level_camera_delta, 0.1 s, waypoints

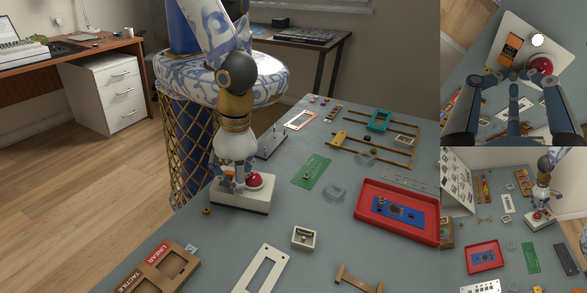R 24 407 461, 0 100 1, 94 0 -33, 22, tips 0 -19 147, 16 10 147, -16 10 147. Base. Camera 480, -1 56 83, 100 2 0

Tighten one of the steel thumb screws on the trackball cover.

R501504500500426500501i501500500m500499500 B500500500
